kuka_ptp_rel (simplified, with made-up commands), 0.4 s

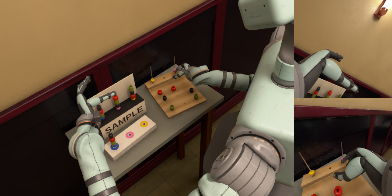R joints -1 24 -15 115 -2 -87 149, 454 -331 87, 75 11 -65, 14 -99 0, 21, tips 13 16 104, 13 63 105, 5 36 62. L joints 31 47 -16 110 113 -33 49, 487 116 402, -7 -100 -4, -98 8 -19, 81, tips 13 10 103, 18 -89 104, 3 -89 105. Torso joints 367. Camera 17 538 962, 40 -56 -72, -87 -47 -12

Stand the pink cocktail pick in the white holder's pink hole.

R: PTP_REL {A1 -1.31, A2 4.15, A3 4.29, A4 -4.22, A5 1.02, A6 5.26, A7 1.10}
L: PTP_REL {A1 -0.06, A2 -0.07, A3 0.05, A4 -0.07, A5 0.11, A6 -0.07, A7 -0.14}
